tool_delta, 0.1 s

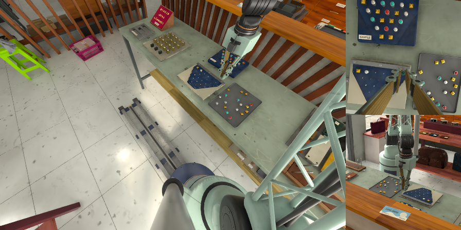R 310 516 541, 1 100 -2, 62 -2 -78, 14. Camera 1457, 0 89 45, 100 0 0

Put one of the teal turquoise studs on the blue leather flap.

R489454500502500500486
